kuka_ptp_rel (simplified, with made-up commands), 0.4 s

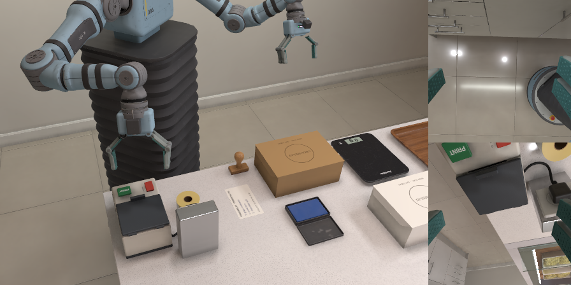R joints 2 76 108 -123 90 -101, 352 -522 1088, 20 -31 -93, 88 47 3, 120. L joints 46 13 80 30 -108 143, 541 223 1084, 29 -30 -91, -68 -73 2, 120. Torso joints 485. Camera 851 -1136 1780, -34 71 -62, 90 44 0

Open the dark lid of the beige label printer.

R: PTP_REL {A1 -3.45, A2 -9.39, A3 -0.28, A4 -13.86, A5 2.57, A6 -18.73}
L: PTP_REL {A1 0.04, A2 -0.08, A3 -0.11, A4 -0.11, A5 0.04, A6 -0.03}
